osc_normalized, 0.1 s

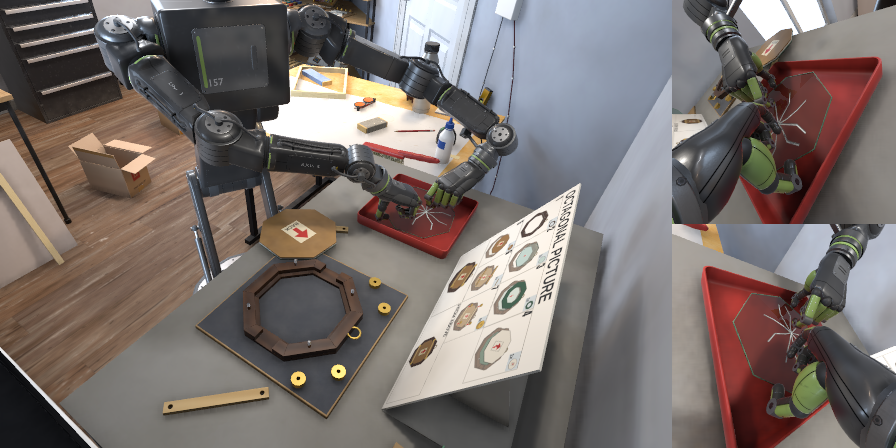R 432 300 12, 1 9 -100, 19 98 9, 27, tips 18 18 107, 16 75 108, 6 44 74, -10 41 66, -21 39 59. L 442 430 15, 0 -10 -99, 1 99 -10, 27, tips 19 -18 106, 16 -76 108, 6 -44 74, -10 -40 66, -22 -39 60. Base. Camera 1055 -198 632, -68 35 -64, 43 90 4

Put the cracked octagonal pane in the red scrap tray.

[0.001, 0.000, -0.031, 0.000, 0.000, 0.000, 0.76, 0.000, 0.000, 0.000, 0.000, 0.000, 0.000, 0.000, 0.000, 0.000, 0.000, 0.000, 0.000, 0.000, 0.000, 0.000, 0.002, -0.003, -0.028, 0.000, 0.000, 0.000, 0.75, 0.000, 0.000, 0.000, 0.000, 0.000, 0.000, 0.000, 0.000, 0.000, 0.000, 0.000, 0.000, 0.000, 0.000, 0.000, 0.000, 0.000, 0.000]
